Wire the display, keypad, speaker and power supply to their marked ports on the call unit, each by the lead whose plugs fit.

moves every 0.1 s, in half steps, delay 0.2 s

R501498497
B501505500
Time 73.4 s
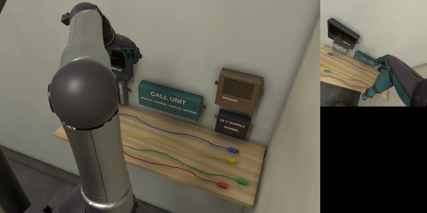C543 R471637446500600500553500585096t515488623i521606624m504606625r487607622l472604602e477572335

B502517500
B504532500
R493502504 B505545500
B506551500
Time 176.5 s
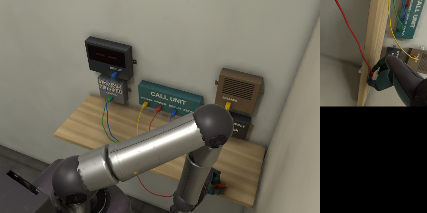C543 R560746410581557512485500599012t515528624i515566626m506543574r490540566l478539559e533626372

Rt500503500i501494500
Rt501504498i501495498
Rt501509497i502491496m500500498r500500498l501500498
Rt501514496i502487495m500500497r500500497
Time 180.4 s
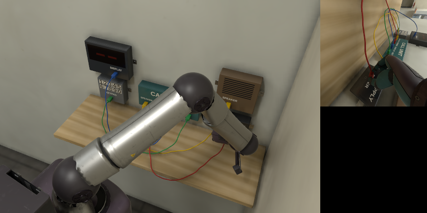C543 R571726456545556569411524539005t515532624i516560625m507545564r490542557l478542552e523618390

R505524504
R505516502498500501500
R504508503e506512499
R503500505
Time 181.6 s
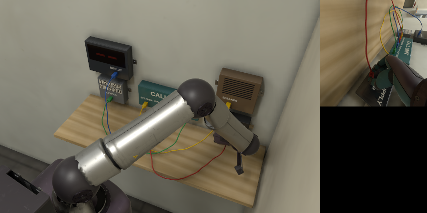C543 R573732459544558568411524538005t515532624i516560625m507545564r490542557l478542552e525624393

Rt501512496i502488496r500501499
Rt501513496i502487496r500500499
Rt501515495i502485494
Rr500500499
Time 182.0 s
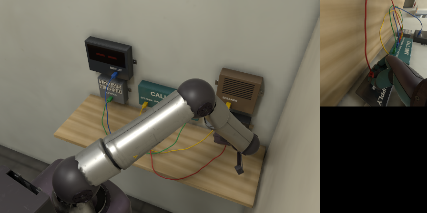C543 R574732459545558568411524538004t516533624i516560626m507545564r490543557l478541552e525624393

hold
Ri502485495
R499498503t502523491i504477490
R500498504t503534484i506466483
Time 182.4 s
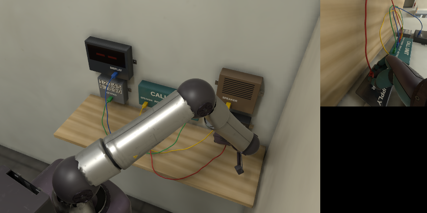C543 R574732459545558568411524538004t516533624i516560625m507545563r490543556l478541551e525624393

R502498508t504535483i507465482
R505498509
R507498512i507465481
R506498515
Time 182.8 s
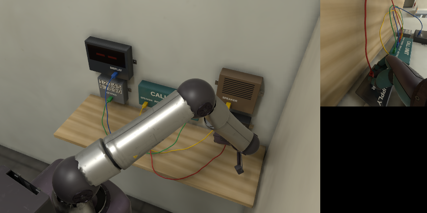C543 R574732459544559568411524538003t516534624i516559625m507545563r490543556l478541551e525624393

R507496517
R507496517
R509496520
R509496522
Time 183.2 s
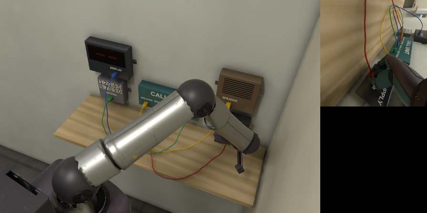C543 R574732460544559568411524538002t517535624i516560626m507545563r490543556l478541551e525625394

R509496522
R507498517
hold
hold
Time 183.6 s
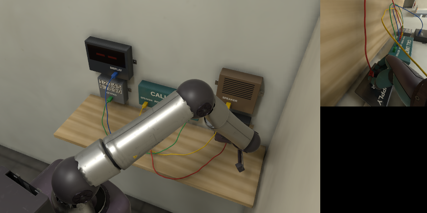C543 R574732461544559568410524538002t517535624i516560626m507545563r490543556l478541551e525625394

R505498509
R502498504
R502498499
R501498497t502527489i505472487
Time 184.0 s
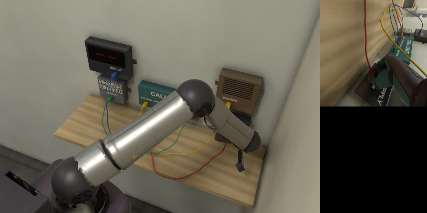C543 R574732461544559568410524538002t517535624i516560626m507545563r490543556l478541551e525625394

R499498498t501510497i502490497
Rt500499500i500501500
R500498500t501497500i500503500
Rt500496500i499505500
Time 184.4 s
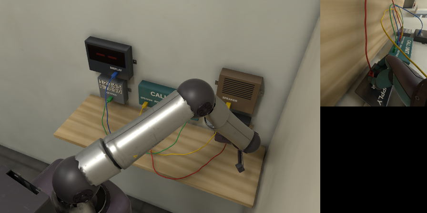C543 R574732461544559568410524538003t516534624i516560626m507545563r490543556l478541551e525625394

Rt499492500i499508500m500500502r500498503l500499501
Rm500499507r500497504l501498505
R499498498t499496500i500503500m499500507r500498507l500499504
Rm499500506l500499503
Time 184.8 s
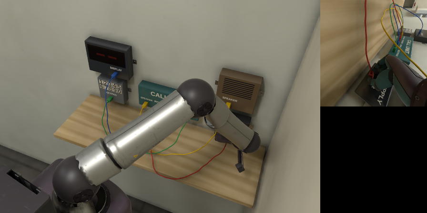C543 R575732461544558568411524538011t516529624i516566626m507545564r490543557l478541551e525625394

Rm500500505r500500504l500500502
hold
Rm500500502r500500502l501500502
hold
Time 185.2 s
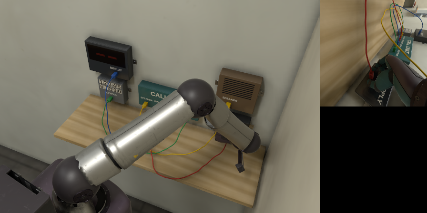C543 R575732461545558568411524538017t516525624i516569626m506544572r490540564l478539556e525625394

Rl500500502
Rm500500501r500500501l500500502
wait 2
R495496496
R493492490
R488484481
R482478471
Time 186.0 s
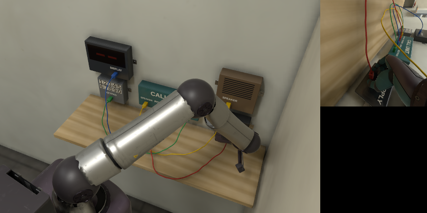C543 R575732461545558568411524538017t516525624i516569626m506544574r490540566l478539560e525625394

R474468455
R466458443
R456448430
R449444421e469426453
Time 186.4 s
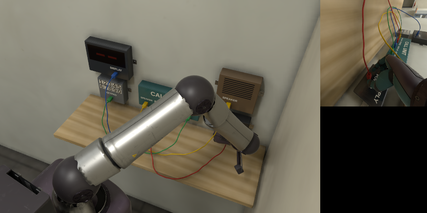C543 R572728456545558568411524538017t516525624i516569626m506544574r490540566l478539560e524620392

R443440410
R439438406
R440438403
R441438405
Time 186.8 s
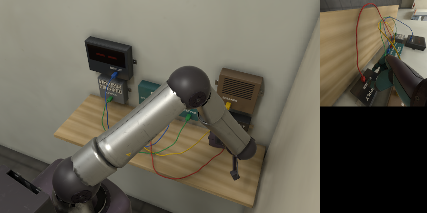C543 R566721445545558568411524538017t516525624i516569626m506544574r490540566l479539560e518608384

R445444414
R452452426
R464464444
R475476461
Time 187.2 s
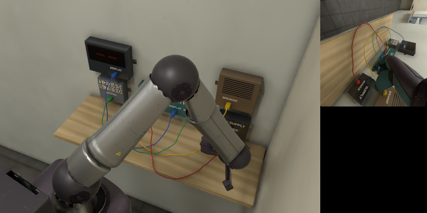C543 R556710429545558568411524538017t516525624i516569626m506544574r490540566l479539560e510596376

R486486478
R493494490
hold
hold
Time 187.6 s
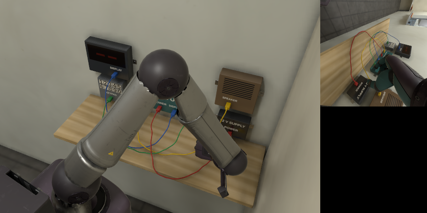C543 R550704420545558568411524538017t516525624i516569626m506544574r490540566l479539560e505591373

hold
hold
hold
hold
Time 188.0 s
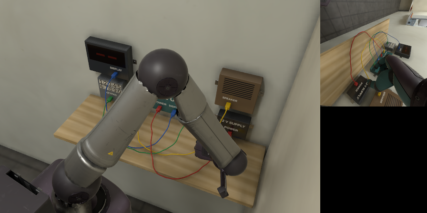C543 R550704419545558568411524538017t516525624i516569626m506544574r490540566l479539560e505591372

hold
hold
hold
hold
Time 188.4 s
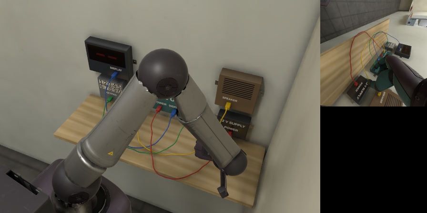C543 R550704420545558568411524538017t516525624i516569626m506544574r490540566l479539560e505591372

done
